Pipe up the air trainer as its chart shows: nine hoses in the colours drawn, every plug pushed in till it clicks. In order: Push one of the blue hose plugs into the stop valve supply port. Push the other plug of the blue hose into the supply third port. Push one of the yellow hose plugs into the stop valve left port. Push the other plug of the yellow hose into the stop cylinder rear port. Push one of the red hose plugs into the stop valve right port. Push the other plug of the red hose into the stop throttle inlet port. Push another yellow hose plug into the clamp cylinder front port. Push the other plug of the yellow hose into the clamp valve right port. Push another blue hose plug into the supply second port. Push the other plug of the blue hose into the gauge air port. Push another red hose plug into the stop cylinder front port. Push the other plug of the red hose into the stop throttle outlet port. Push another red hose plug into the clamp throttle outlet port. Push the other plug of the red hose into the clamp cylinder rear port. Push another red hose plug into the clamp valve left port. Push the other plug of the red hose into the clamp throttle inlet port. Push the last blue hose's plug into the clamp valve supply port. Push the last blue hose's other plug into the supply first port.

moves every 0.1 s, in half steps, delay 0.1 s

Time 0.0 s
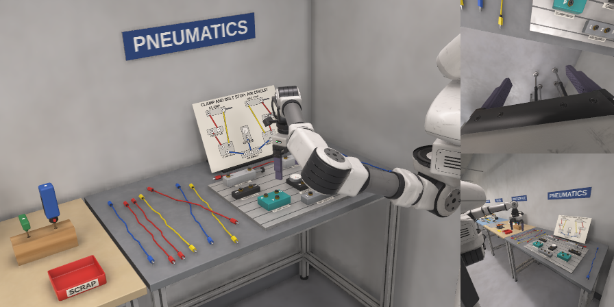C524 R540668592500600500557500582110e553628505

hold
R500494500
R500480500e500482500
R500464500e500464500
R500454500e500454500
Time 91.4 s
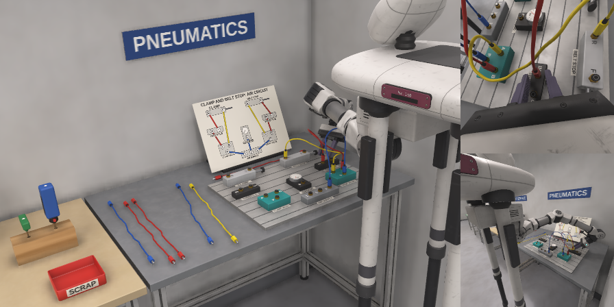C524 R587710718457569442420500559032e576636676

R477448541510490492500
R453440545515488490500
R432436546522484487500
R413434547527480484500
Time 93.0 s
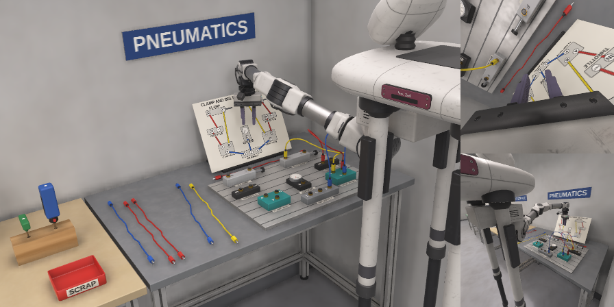C524 R505678731500600506400500506032e538624643

R380508468533478501500
R388520462533478501500
R397530452534478503500
R408546440534478505500
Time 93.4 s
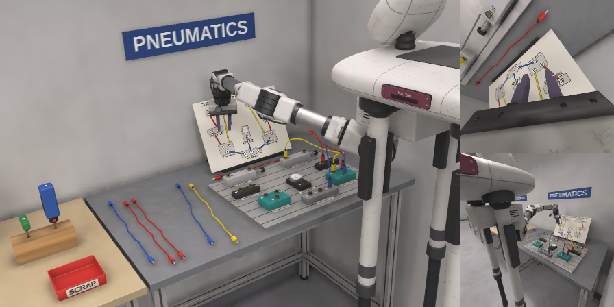C524 R483681724498596526400500491032e530626631

R419558433534478505500
R426570427534480505500
R432576422533480507500e473530383
R436576423531478508500e483534394
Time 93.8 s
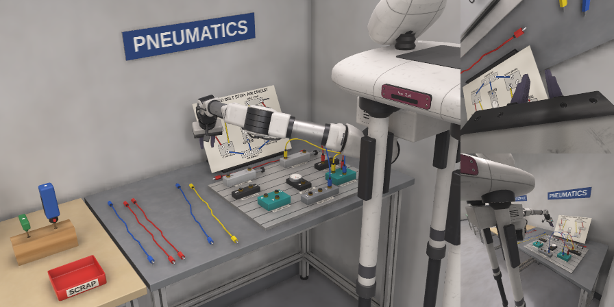C524 R464696707486585550403500474032e519633601

R440574428528480510500
R448572439525484509500
R460566450521486508500
R472552466513490506500
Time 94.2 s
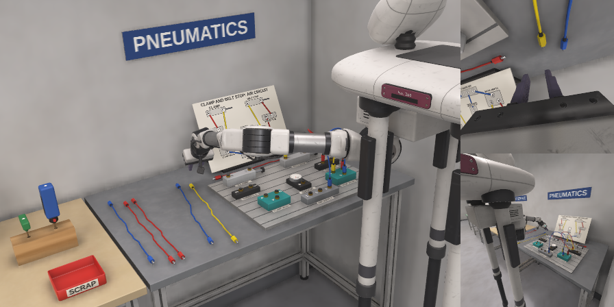C524 R454710695475575561407500463032e517640588

R483540479507494504500
R490526491
R497518497502500501500
R498508499
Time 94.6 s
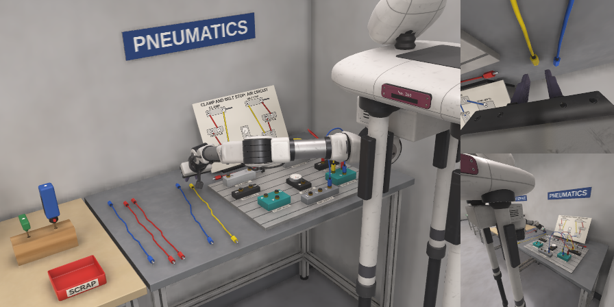C524 R451717691471571564409500459032e517647583

hold
hold
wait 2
R502508501
R499516502
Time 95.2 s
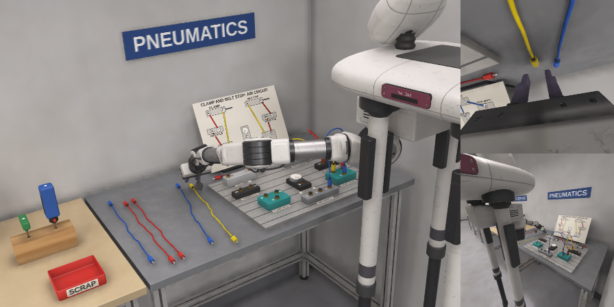C524 R451718691471571564409500459032e517648583

R499524502
R499526502
R500524500
R500518500
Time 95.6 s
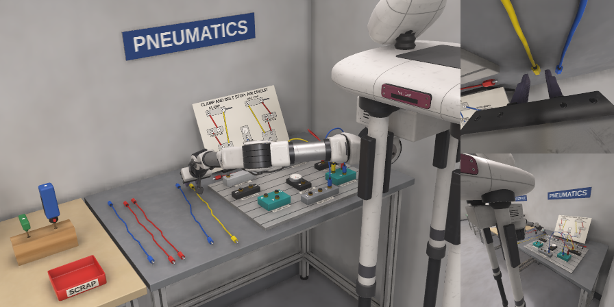C524 R451723691471571564409500459032e517651584

R500514500
R500510500
hold
hold
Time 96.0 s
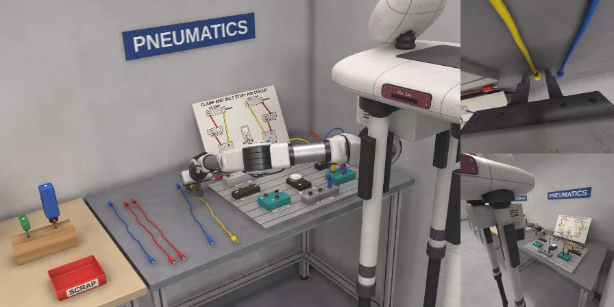C524 R451726691471571565409500459032e517653584

R500502500500500500469
hold
hold
hold
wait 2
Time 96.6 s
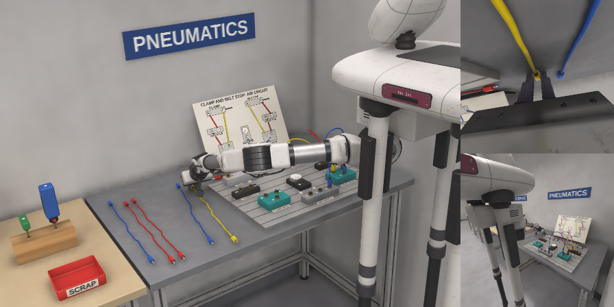C524 R451726691471571565409500459015e517653584

R499498502
R499492502
R499482502
R500474500
R500476500
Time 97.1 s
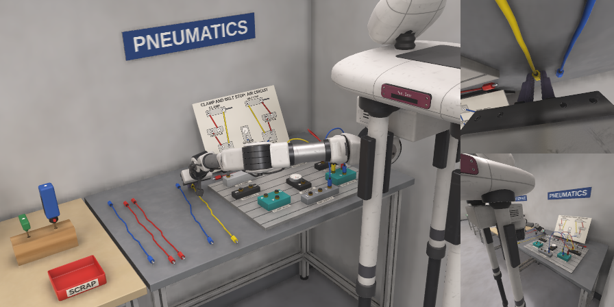C524 R451724691471571564409500459015e517652584

hold
hold
hold
R500492500
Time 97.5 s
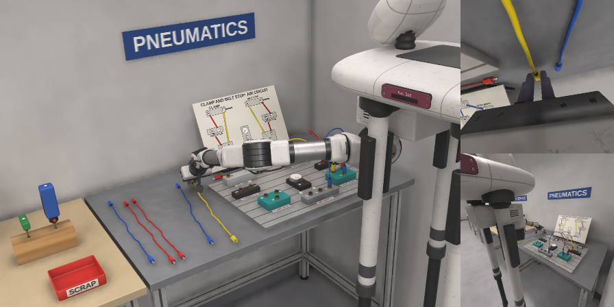C524 R451721691471571565409500459015e517650583

R500484500498502499500
R506472500493508496500
R512462501487514494500
R522450504479524494500
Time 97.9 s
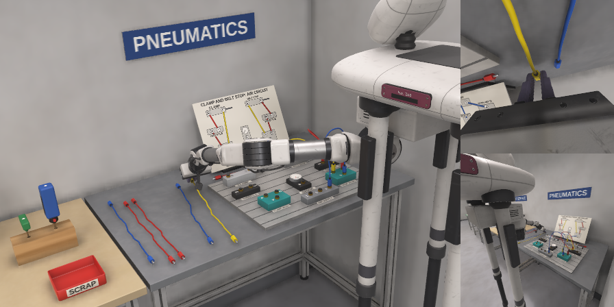C524 R452717691475573563407500463015e517647584

R531442506469536492500
R545440508457548491500
R554446508448556494500
R564454509442560501500
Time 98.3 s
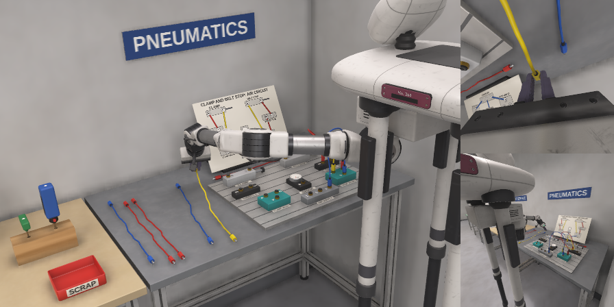C524 R458706692492586551401499486015e517642591

R570464510440562507500
R578476510439560513500
R584486512439556519500
R594494513437546527500
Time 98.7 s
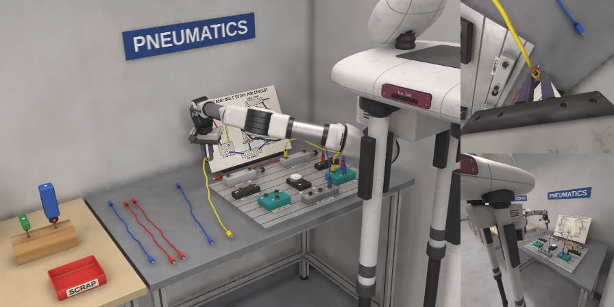C524 R475698694501600506406499535015e522630616

R600500512435536532500
R604504513436524537500
R600506514440514540500e552500599
R588514513449508536500
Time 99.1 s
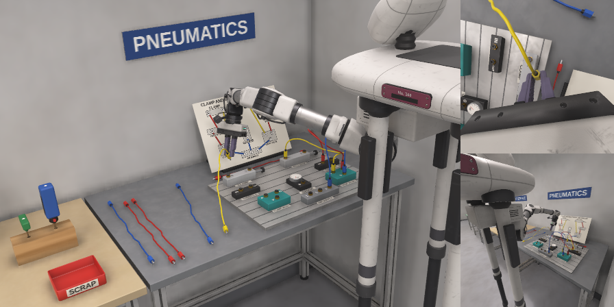C524 R496698697476590464417500556015e532624635

R570522508459502528500
R546524506472500519500
R528522503484500512500
R512520501
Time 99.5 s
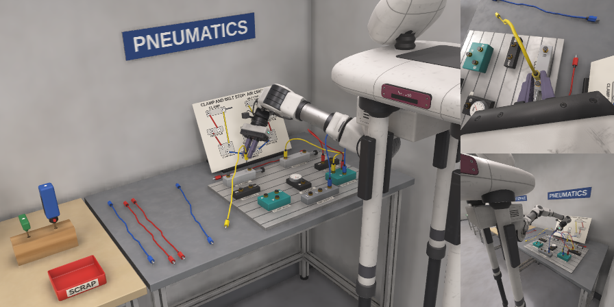C524 R508701699460573444418500558015e539629647

R504514501
R500508500
hold
hold
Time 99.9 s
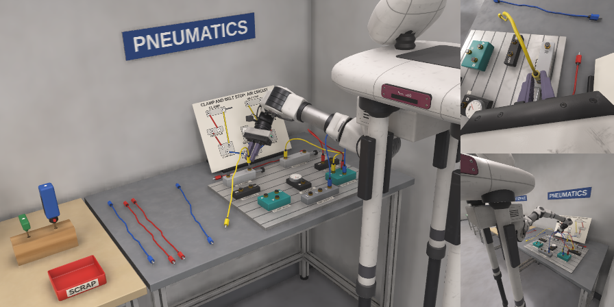C524 R510705699459571442418499558015e540631649

hold
hold
R501504502
R501510502
R502516501
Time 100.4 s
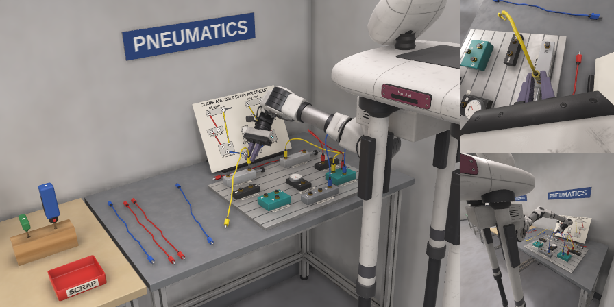C524 R510705700459571443418500558015e540631649

R502516501
R500514500
R500512500
R500510500
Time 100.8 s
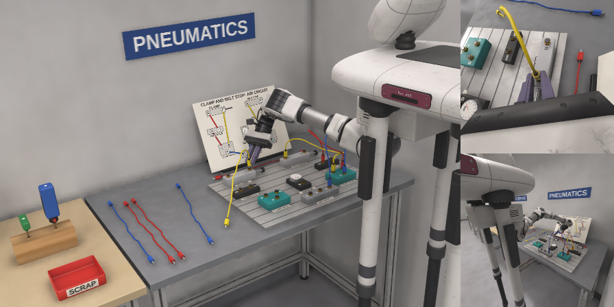C524 R510708700459571442418499558015e540633650

hold
hold
R500510500
R500514500
R500520500
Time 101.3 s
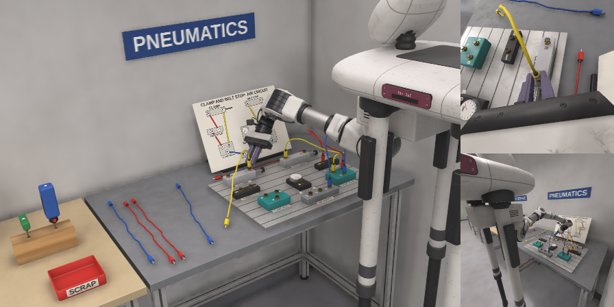C524 R510709700459570442418499558015e540634650

R500522500
R500528500
R500532500
R500518500
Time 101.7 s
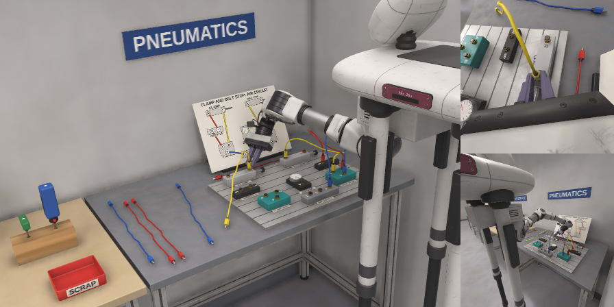C524 R510711700458570442418499558015e540635651

R500510500
R500504500
R500498500
R500496500
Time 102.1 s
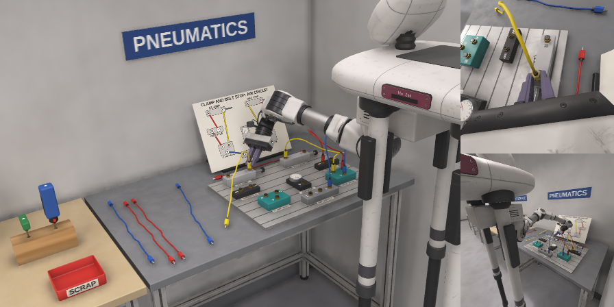C524 R510711700459570442418500558015e540635650

hold
hold
hold
hold
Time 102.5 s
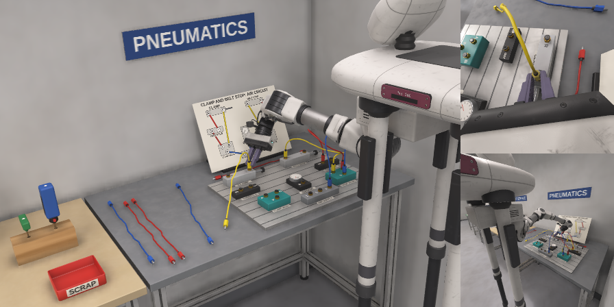C524 R510711700459571443418500558015e539634650

hold
R500498500498500499517
hold
R500500500
R501500502
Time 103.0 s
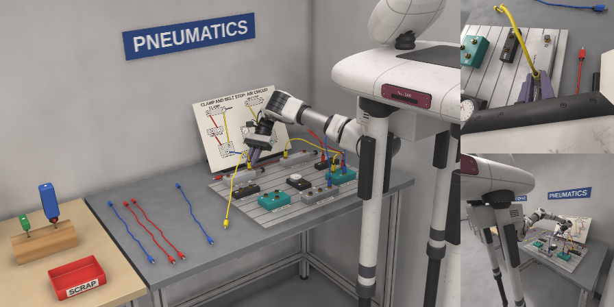C524 R510710700459571442418500558019e540635650

R505496505
R508490508
R513482512502496501500
R520474511502492499500
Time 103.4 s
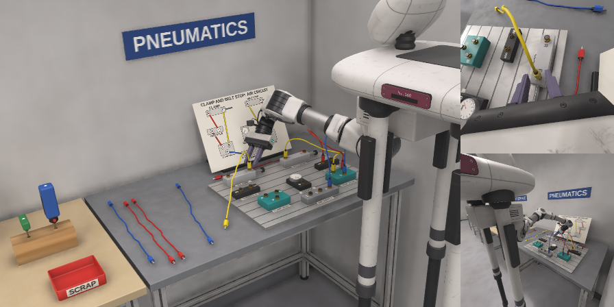C524 R511709700459570442418500558032e540634651

R528466503507480496500
R536464489512468493500
R540464467519452491500
R544466450525438490500
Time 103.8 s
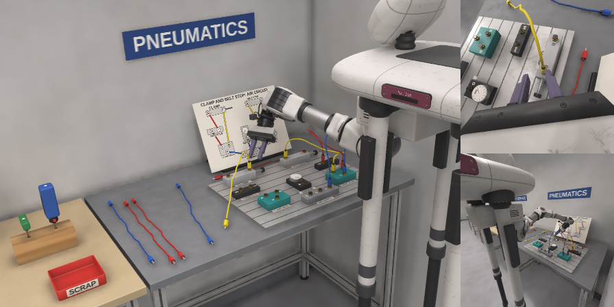C524 R518702700472576441409500542032e539629647

R547468432531426492500
R548470422535420495500
R544472414535416501500e446456345
R538476413534416505500e447488326
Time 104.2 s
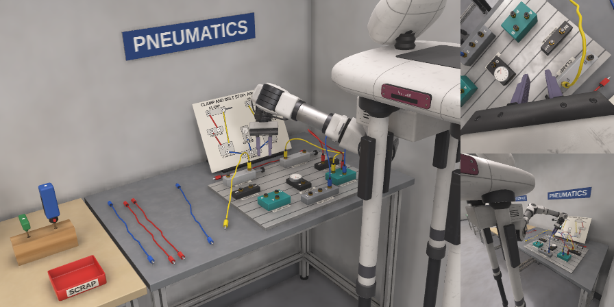C524 R527695686504589455400499490032e527619621

R523482413533416509500e454518316
R505486410531416515500e471530314
R492490407530416520500e498512321
R482494404524418525500e516510330
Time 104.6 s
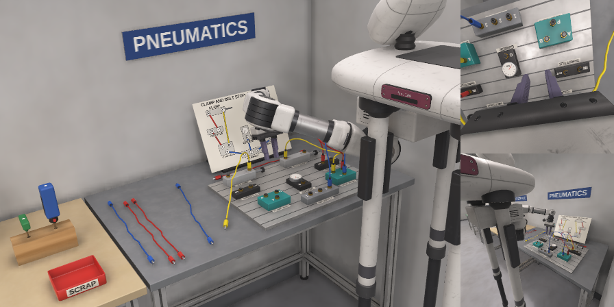C524 R531692669514597480419499441032e521622592

R476498405519418528500e532502349
R471502405517418529500e540510366
R469502407510420532500e546496388
R466504408505420535500e544498414
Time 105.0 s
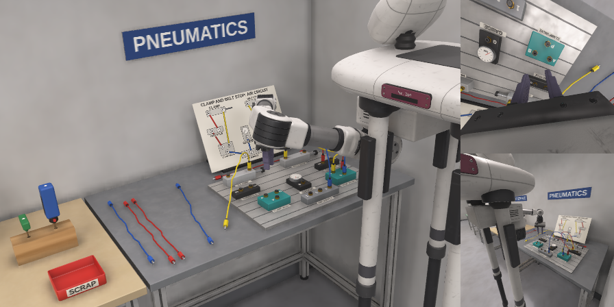C524 R525691647495600502475500403032e530623553

R460510417499418535500e531498446
R454518426495418534500e516496477
R442526437487418532500e491508512
R434536445484418531500e473514538
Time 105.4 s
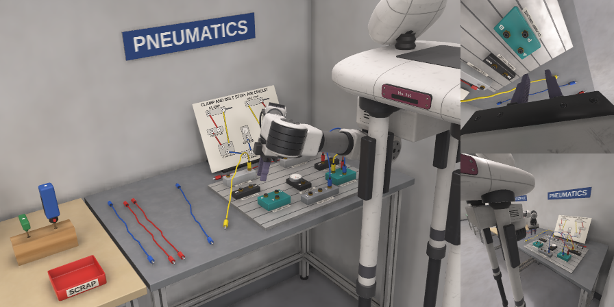C524 R518693631474596493527500404032e535623546

R427544456478418529500e460512564
R422548460474418526500e457508584
R422550465471420523500e457508598
R426550468470426519500e460524595
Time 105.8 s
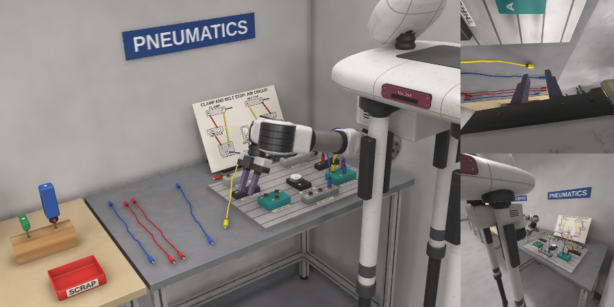C524 R501703620470585457581500442032e525626562

R437548473472436511500e466536582
R450548478478448506500e476524576
R467540485484464504500e484518562
R477532492489478503500e488526536
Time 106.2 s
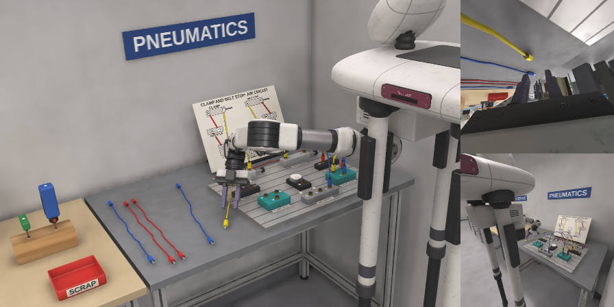C524 R489713614488573433598500482032e520631577

R490524497e493520519
R496516499e497512505
R500506500e499502502
R500502500e500500500
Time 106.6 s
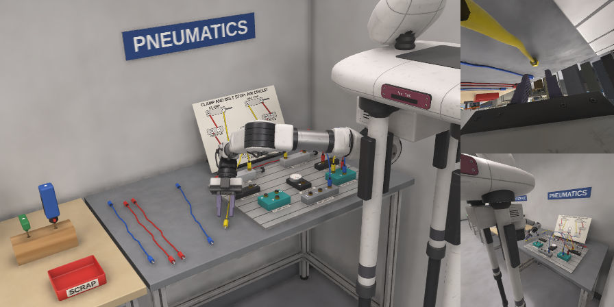C524 R487718613492571430599500488032e519635579

hold
hold
hold
R500506500511500499500
R500514500519498499500
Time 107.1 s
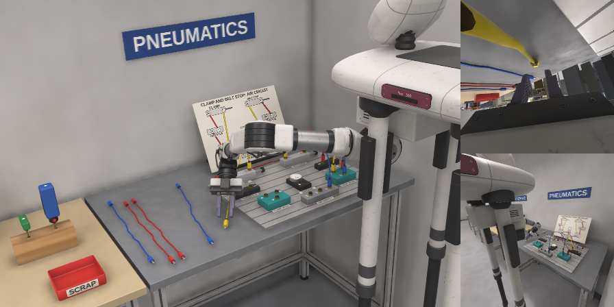C524 R487718613492571430599500488032e519634578

R500520500526498497500
R501522502528500497500
R502522501519500497500
R500522500
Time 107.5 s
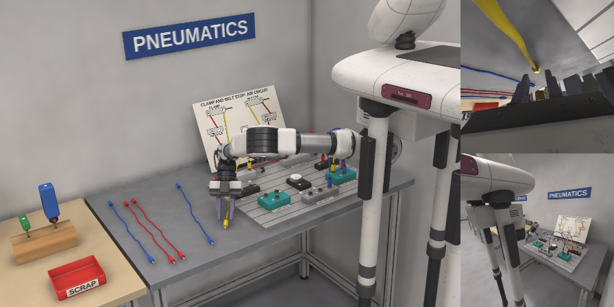C524 R487722614493582443599500489032e520635571

R500518500
R500512500
hold
hold
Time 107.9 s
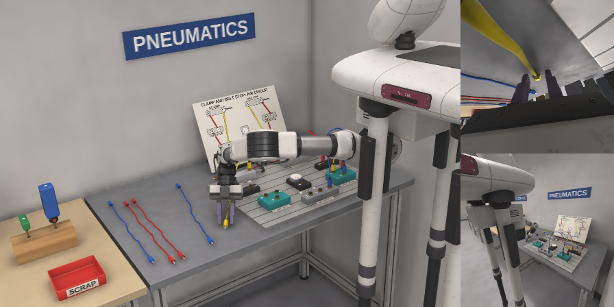C524 R487725613494584445599500489032e520637570

hold
R500500500500500500469
hold
hold
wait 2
